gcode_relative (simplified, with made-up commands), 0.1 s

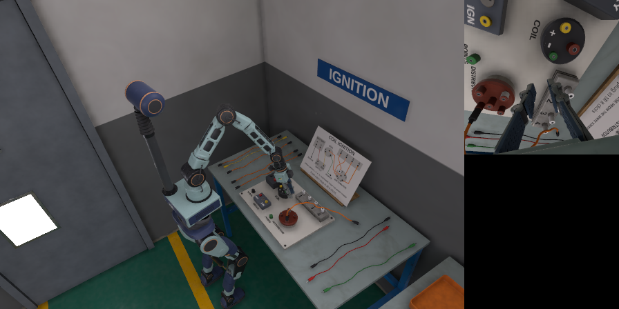R 457 -270 110, 12 -23 -97, 89 45 0, 28. Base. Camera -427 -1193 1518, 39 66 -65, 79 -60 -14

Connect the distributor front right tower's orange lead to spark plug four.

G91 G1 X5.9 Y-6.7 Z4.8 A1.6 B1.2 C6.2 S30.5
